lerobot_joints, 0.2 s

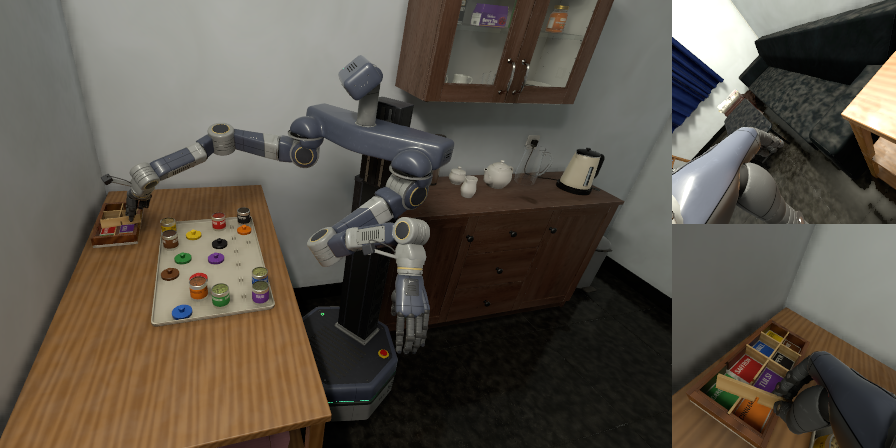R joints 51 91 -106 48 62 -83 124, 563 -589 87, 24 -11 -96, -44 -90 -1, 0, tips 14 39 123, 24 51 126, 5 53 124, -10 42 56, -22 42 51. L joints -20 62 65 116 -46 -94 -36, 421 415 145, 0 -1 -100, -77 -64 0, 96, tips 15 12 123, 21 -106 124, 4 -106 125, -13 -107 122, -28 -104 102. Torso joints 517. Base. Camera 1074 670 817, -70 -50 -50, -62 78 9
{"right_j1.pos": 51.1, "right_j2.pos": 91.0, "right_j3.pos": -105.9, "right_j4.pos": 48.2, "right_j5.pos": 62.0, "right_j6.pos": -82.8, "right_j7.pos": 123.8, "right_grip.pos": 0, "right_thumb_x.pos": 14.5, "right_thumb_y.pos": 39.5, "right_thumb_z.pos": 123.3, "right_index_x.pos": 24.3, "right_index_y.pos": 50.7, "right_index_z.pos": 125.6, "right_middle_x.pos": 5.5, "right_middle_y.pos": 52.6, "right_middle_z.pos": 124.2, "right_ring_x.pos": -10.5, "right_ring_y.pos": 42.0, "right_ring_z.pos": 56.3, "right_little_x.pos": -21.9, "right_little_y.pos": 41.6, "right_little_z.pos": 51.5, "left_j1.pos": -19.6, "left_j2.pos": 61.5, "left_j3.pos": 65.5, "left_j4.pos": 116.3, "left_j5.pos": -46.3, "left_j6.pos": -94.4, "left_j7.pos": -36.4, "left_grip.pos": 100, "left_thumb_x.pos": 15.0, "left_thumb_y.pos": 12.0, "left_thumb_z.pos": 123.1, "left_index_x.pos": 21.1, "left_index_y.pos": -105.7, "left_index_z.pos": 124.2, "left_middle_x.pos": 4.0, "left_middle_y.pos": -106.2, "left_middle_z.pos": 125.3, "left_ring_x.pos": -12.5, "left_ring_y.pos": -106.9, "left_ring_z.pos": 121.5, "left_little_x.pos": -28.1, "left_little_y.pos": -104.4, "left_little_z.pos": 102.2, "t1.pos": 516.6, "forward.pos": 0.0, "left.pos": 0.0, "turn_left.pos": 0.0}

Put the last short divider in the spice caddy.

{"right_j1.pos": 46.6, "right_j2.pos": 88.4, "right_j3.pos": -105.7, "right_j4.pos": 35.6, "right_j5.pos": 62.1, "right_j6.pos": -81.4, "right_j7.pos": 121.5, "right_grip.pos": 0, "right_thumb_x.pos": 21.3, "right_thumb_y.pos": 79.1, "right_thumb_z.pos": 98.1, "right_index_x.pos": 16.5, "right_index_y.pos": 25.5, "right_index_z.pos": 111.5, "right_middle_x.pos": 4.1, "right_middle_y.pos": 34.2, "right_middle_z.pos": 113.2, "right_ring_x.pos": -10.7, "right_ring_y.pos": 42.2, "right_ring_z.pos": 56.2, "right_little_x.pos": -21.2, "right_little_y.pos": 40.8, "right_little_z.pos": 52.1, "left_j1.pos": -19.6, "left_j2.pos": 61.5, "left_j3.pos": 65.5, "left_j4.pos": 116.3, "left_j5.pos": -46.2, "left_j6.pos": -94.4, "left_j7.pos": -36.5, "left_grip.pos": 100, "left_thumb_x.pos": 15.0, "left_thumb_y.pos": 12.0, "left_thumb_z.pos": 123.1, "left_index_x.pos": 21.1, "left_index_y.pos": -105.7, "left_index_z.pos": 124.2, "left_middle_x.pos": 4.0, "left_middle_y.pos": -106.2, "left_middle_z.pos": 125.3, "left_ring_x.pos": -12.5, "left_ring_y.pos": -106.9, "left_ring_z.pos": 121.5, "left_little_x.pos": -28.1, "left_little_y.pos": -104.4, "left_little_z.pos": 102.2, "t1.pos": 517.1, "forward.pos": 0.0, "left.pos": 0.1, "turn_left.pos": 0.0}
